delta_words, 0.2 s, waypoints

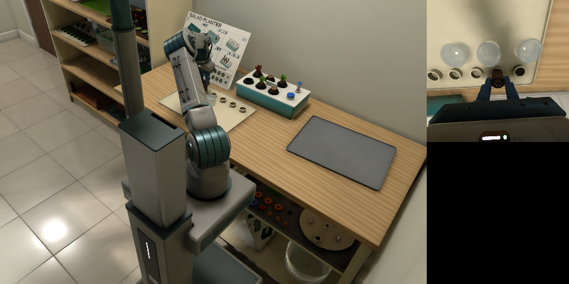R -13 841 1421, 9 99 11, -78 0 62, 28. Base. Camera 906, 2 66 75, 100 -4 0

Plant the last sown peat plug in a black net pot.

R right 42 up 59 near 3 tipaway 0 close 6 B500500500
